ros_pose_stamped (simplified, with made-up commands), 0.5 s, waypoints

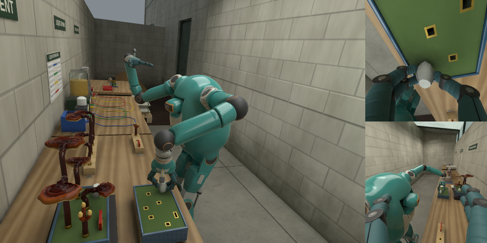R 302 -248 489, -18 98 -7, 98 18 2, 126, tips 0 -75 146, 12 74 147, -12 74 147. L 367 499 91, -12 -27 -96, 91 -41 -1, 26, tips 0 21 145, 12 -23 146, -12 -20 147. Base. Camera 634 1211 616, -40 -86 -31, -92 39 10
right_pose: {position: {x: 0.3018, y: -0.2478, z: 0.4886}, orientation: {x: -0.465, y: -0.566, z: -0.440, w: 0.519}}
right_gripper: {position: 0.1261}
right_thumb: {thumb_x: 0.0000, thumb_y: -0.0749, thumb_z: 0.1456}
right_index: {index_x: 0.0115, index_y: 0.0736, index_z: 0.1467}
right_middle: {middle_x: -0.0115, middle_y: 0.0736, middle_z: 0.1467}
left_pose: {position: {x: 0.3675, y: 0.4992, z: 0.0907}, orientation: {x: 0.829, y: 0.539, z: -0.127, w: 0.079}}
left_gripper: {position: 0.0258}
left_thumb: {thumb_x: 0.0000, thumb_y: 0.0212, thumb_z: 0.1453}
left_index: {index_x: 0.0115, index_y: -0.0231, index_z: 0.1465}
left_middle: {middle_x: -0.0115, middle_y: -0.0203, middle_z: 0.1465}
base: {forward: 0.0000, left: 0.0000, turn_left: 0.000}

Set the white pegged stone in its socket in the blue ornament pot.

right_pose: {position: {x: 0.3017, y: -0.2478, z: 0.4888}, orientation: {x: -0.465, y: -0.566, z: -0.440, w: 0.519}}
left_pose: {position: {x: 0.3681, y: 0.4994, z: 0.0790}, orientation: {x: 0.829, y: 0.538, z: -0.126, w: 0.079}}
left_gripper: {position: 0.0108}
left_thumb: {thumb_x: 0.0000, thumb_y: 0.0087, thumb_z: 0.1408}
left_index: {index_x: 0.0115, index_y: -0.0138, index_z: 0.1444}
left_middle: {middle_x: -0.0115, middle_y: -0.0105, middle_z: 0.1436}
base: {forward: 0.0001, left: 0.0001, turn_left: 0.000}
